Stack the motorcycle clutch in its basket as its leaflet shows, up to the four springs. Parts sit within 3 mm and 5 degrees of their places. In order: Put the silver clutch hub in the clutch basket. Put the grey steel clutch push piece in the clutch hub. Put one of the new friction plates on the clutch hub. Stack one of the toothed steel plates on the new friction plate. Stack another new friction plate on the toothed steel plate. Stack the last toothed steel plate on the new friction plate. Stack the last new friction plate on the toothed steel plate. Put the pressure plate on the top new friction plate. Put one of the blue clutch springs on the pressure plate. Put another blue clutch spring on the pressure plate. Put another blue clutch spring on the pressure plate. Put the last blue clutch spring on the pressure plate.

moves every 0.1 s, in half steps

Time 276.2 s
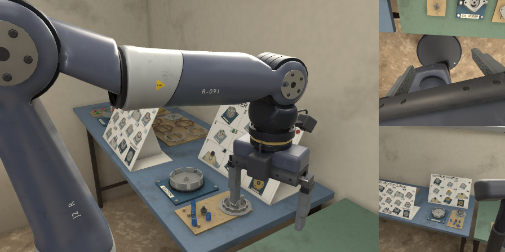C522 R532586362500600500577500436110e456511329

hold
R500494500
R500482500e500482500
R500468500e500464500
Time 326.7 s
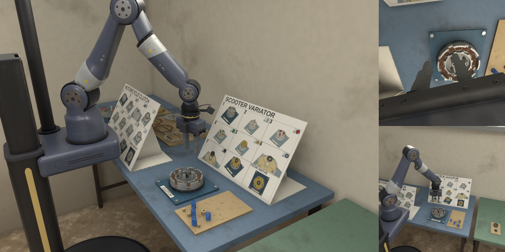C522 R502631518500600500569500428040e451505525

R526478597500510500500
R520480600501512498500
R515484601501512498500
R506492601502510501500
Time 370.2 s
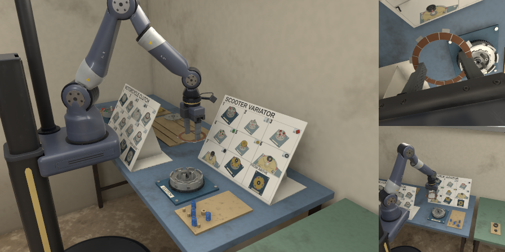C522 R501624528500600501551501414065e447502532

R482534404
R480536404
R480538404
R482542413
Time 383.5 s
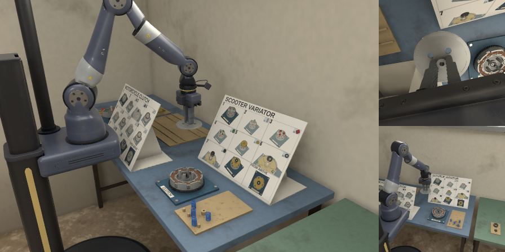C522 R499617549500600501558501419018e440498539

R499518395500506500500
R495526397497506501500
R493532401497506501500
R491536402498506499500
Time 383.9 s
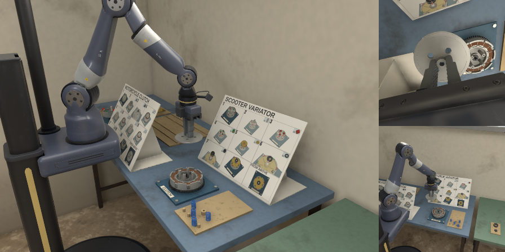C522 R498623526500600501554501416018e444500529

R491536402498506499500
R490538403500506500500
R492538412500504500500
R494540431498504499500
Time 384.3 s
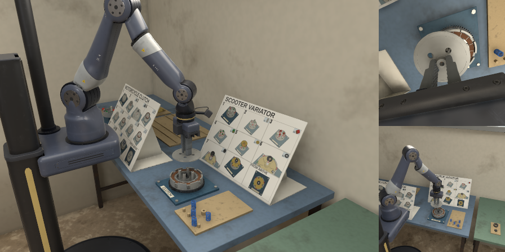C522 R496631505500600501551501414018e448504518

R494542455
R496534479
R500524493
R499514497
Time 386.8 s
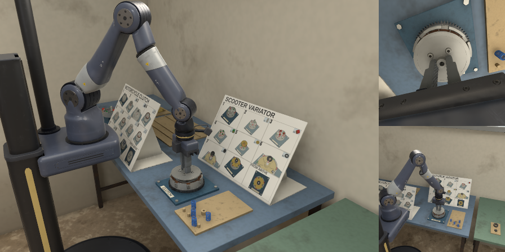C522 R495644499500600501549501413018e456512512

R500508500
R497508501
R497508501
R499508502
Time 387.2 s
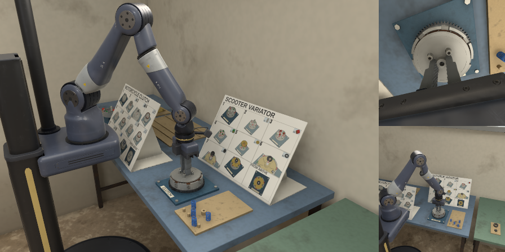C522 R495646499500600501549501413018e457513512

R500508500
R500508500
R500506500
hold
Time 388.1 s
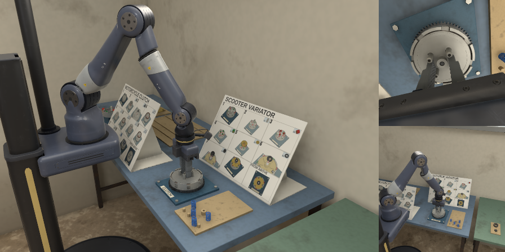C522 R495648499500600501549501413027e459514511

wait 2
R500488500
R501472498
R500456493
R501446482
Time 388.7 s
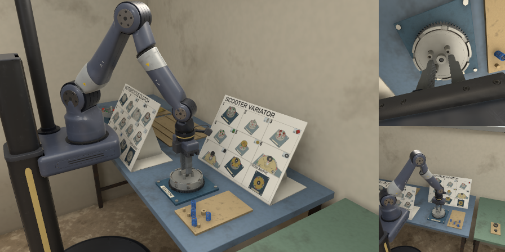C522 R495642499500600501549501413027e455511512

R507462460
R512484437499500502507
R514502420499500502500
R518510411498498499500
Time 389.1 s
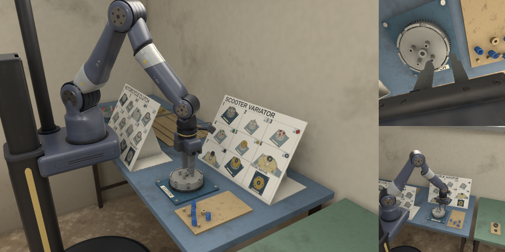C522 R498637486499600501549501413034e453511507

R516514410
R515516416
R512526433
R509536450
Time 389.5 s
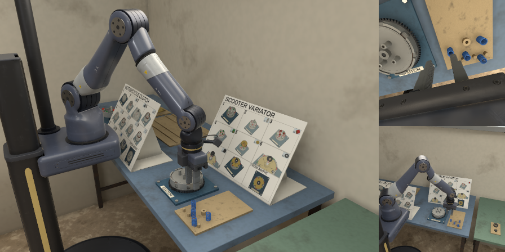C522 R501642468500600501550501413034e456518497

R504532474
R501522491
R500512500
R500506500
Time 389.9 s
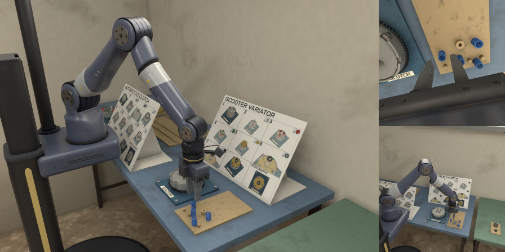C522 R502647465500600500550500413034e458523493

hold
hold
hold
R499512502
R496526502
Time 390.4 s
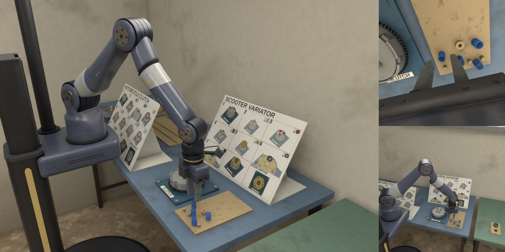C522 R502649465500600500550500413034e459524493

R496530502
R499524502
R500516500
R500506500
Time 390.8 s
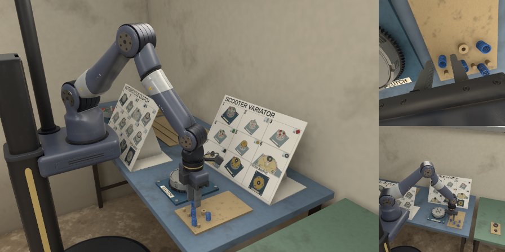C522 R502654465500600500550500413034e461527492

hold
R497500501498498499475
hold
R499498502500500500500
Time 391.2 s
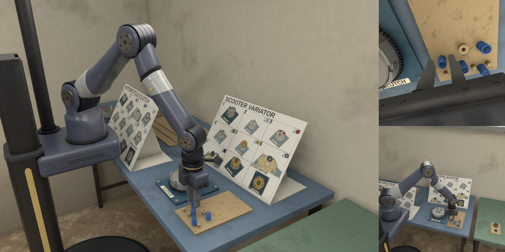C522 R502655465500600499551499414023e461527492

hold
hold
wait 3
R500486500
R500470500
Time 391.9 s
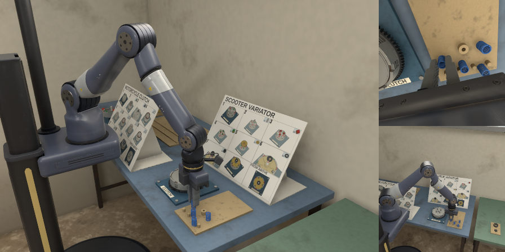C522 R502653465500600500550500414015e460525492

R498448503
R498432511
R500426532
R498434559
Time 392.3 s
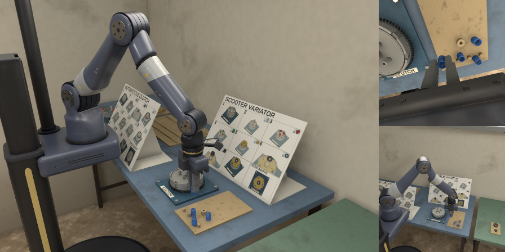C522 R502640468500600500550499414015e455517497

R498452582
R498474594
R500486595502500501500
R499490588
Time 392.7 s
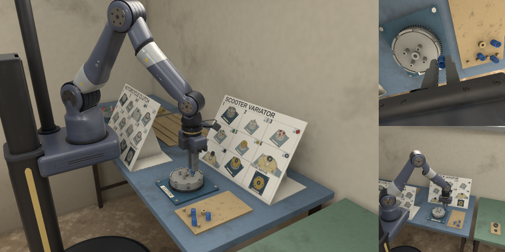C522 R502633487500600499550500414015e453510509

R498504566
R498520543
R498524522
R499518509
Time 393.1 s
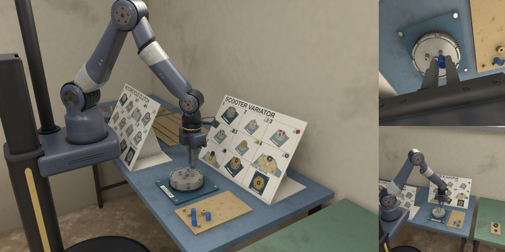C522 R502636497500600500550500414015e454510513

R498512503
R499508502
hold
R500502500
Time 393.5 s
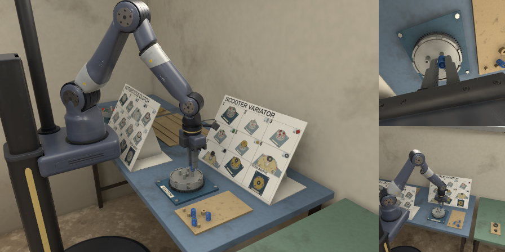C522 R502638498500600500550500414015e456511513

hold
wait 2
R497500501
R497504501
R497508501
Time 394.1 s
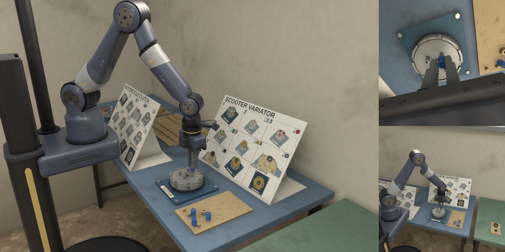C522 R501639498500600500550500414015e456511513

R498510499
R498510499
R500510500
R499508502
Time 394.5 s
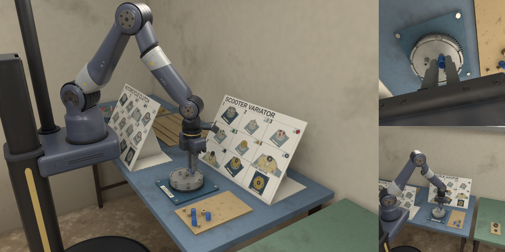C522 R501641498500600500550500414015e457513512

R499508502
R497508501
R498510499
R498508499
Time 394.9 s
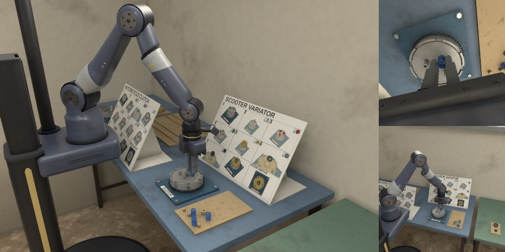C522 R501643498500600500550500414015e459514512

R500504500
R499502502
hold
R497502501501500498500
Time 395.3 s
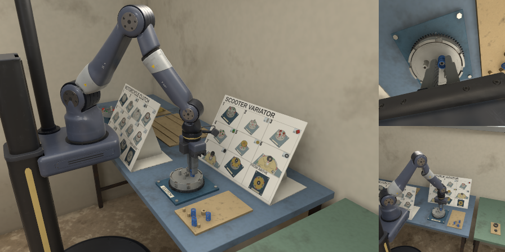C522 R501644498500600500550500414015e459514512

hold
hold
R500500500
hold
hold
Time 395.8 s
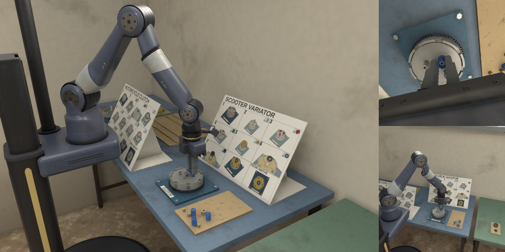C522 R501644498500600500550500414015e459514512

hold
R497500501500500500510
R497500501500500500507
R500498500
R500498500
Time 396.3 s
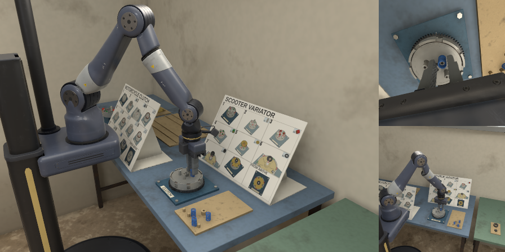C522 R501644498500600500550500414022e459514512

hold
hold
R498486499
R499470497
R498456483
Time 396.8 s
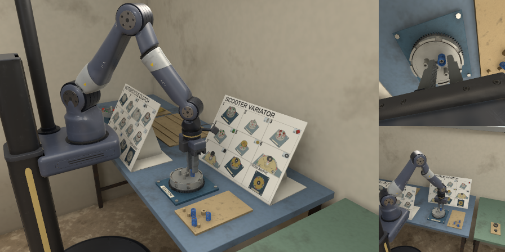C522 R501641497500600500550500414022e457512512

R500452465
R499470439
R500494417499500502511
R500510402
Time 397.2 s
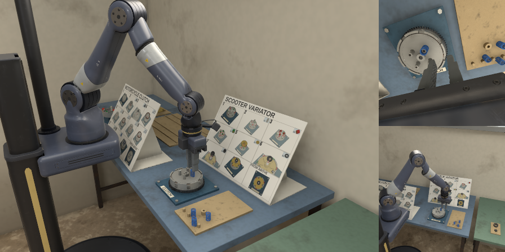C522 R501635485500600500550500414023e453511507

R499512400
R498512397
R501516401498502499500
R499530416
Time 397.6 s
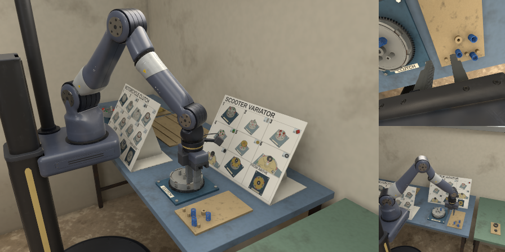C522 R502638463500600500550500413033e454518495

R499544439
R499542467
R500530488
R499516497
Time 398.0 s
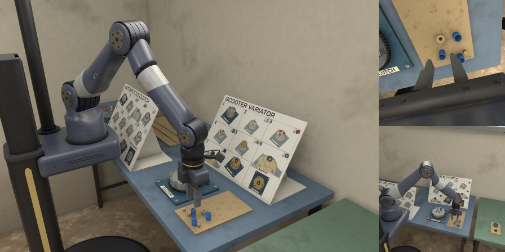C522 R502646454500600500550500413033e457525488

R499508502
R499504502
hold
hold
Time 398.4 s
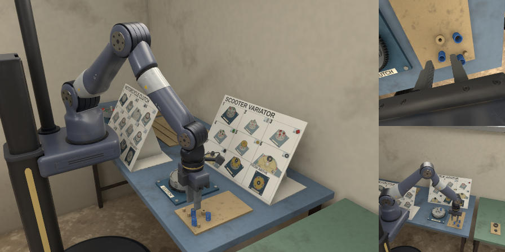C522 R502648454500600500550500413033e457526488

hold
R499510502500498500500
R499524502
R499528502
R497524501
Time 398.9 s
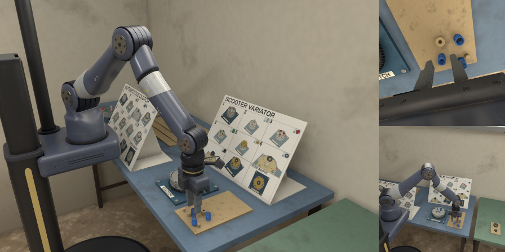C522 R502652454500600500550500414033e459529487

R497514501
R500506500
hold
R499500502
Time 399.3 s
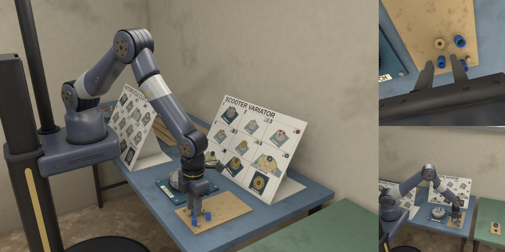C522 R502654454500600500550500414033e460530486

R497500501500500500475
hold
hold
R499498502
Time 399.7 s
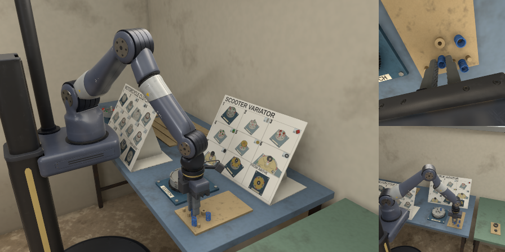C522 R501655454500600500550500414016e460530486

hold
hold
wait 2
R499486502
R499468502
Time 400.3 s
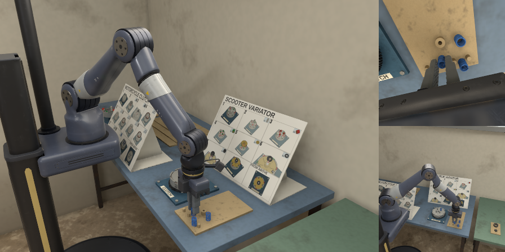C522 R501653454500600500550500414015e459529486

R499446502
R498430508
R497422528
R495426555
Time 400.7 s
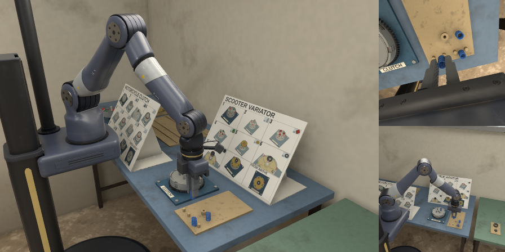C522 R501638458500600500550500414015e454520491

R493450579
R492472593
R492484600
R492488600
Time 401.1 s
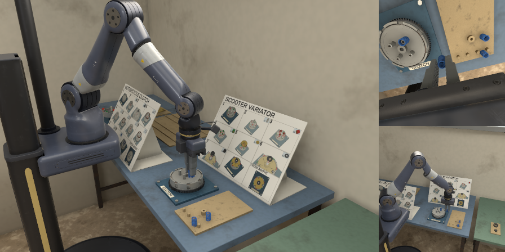C522 R500632478500600499550500414015e451511503

R489490601
R489490601
R492494593
R492502581
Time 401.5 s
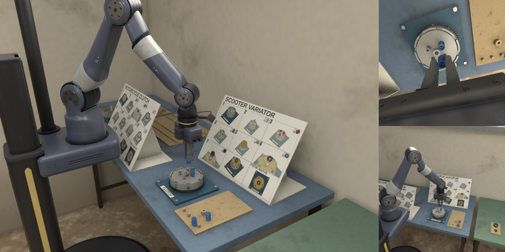C522 R498630499500600499550500414015e449506514

R494518557
R497532533
R497532512
R499522502501500498500
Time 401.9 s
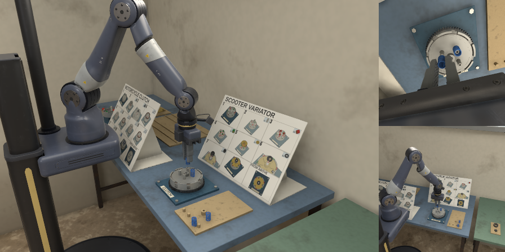C522 R497636505500600500550500414015e452507518

R498512499
R500506500
hold
R500502500
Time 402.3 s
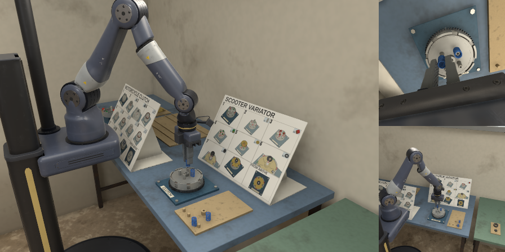C522 R497638505500600500550500414015e454508517

hold
hold
hold
R497502501
R497506501
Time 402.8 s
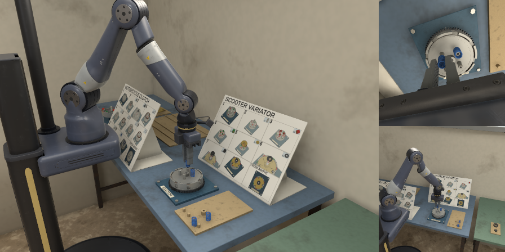C522 R497639505500600500550500414015e454508517

R498510499
R498510499
R498510499
R497508501
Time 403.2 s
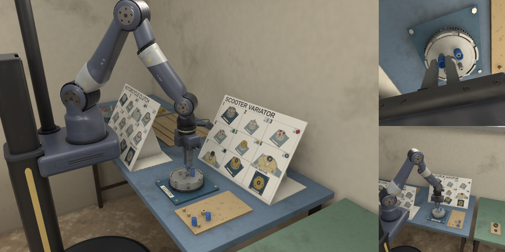C522 R497641505500600500550500414015e455510517

R499508502
R500510500
R500510500
R498510499
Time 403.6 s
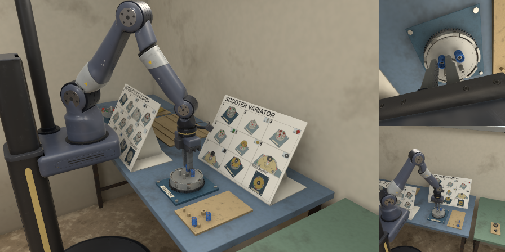C522 R497643505500600500550500414015e457511516

R497508501
R499506502
R500502500
hold
hold
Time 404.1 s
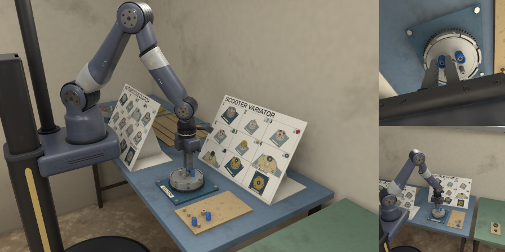C522 R497644505500600500550500414015e458512516

hold
R500502500500500500510
R500502500500500500507
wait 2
R497498501
hold
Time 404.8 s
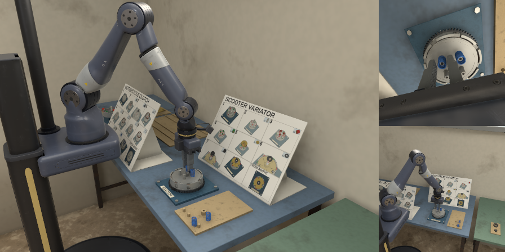C522 R497644505500600500550500414022e458512516

hold
hold
R500484500
R499468497
R504454481
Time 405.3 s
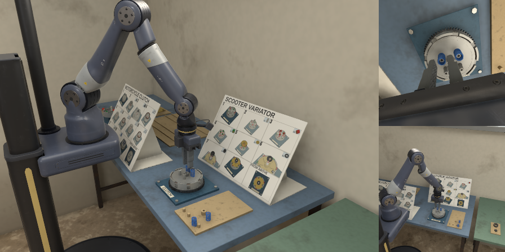C522 R497640505500600500550500414022e456510516

R510450464
R519468437
R524494416500500500511
R526508404
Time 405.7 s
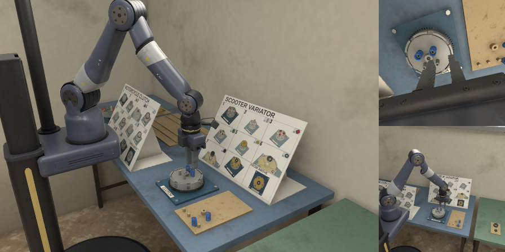C522 R502635490500600501550500414032e453509511

R528508398
R528508393
R530510394
R529510396
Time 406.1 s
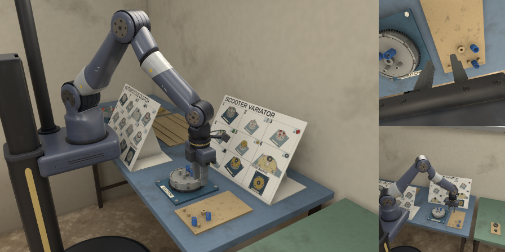C522 R508637467500600501551501414033e457518499

R527512402
R524526416
R518540434
R509542461
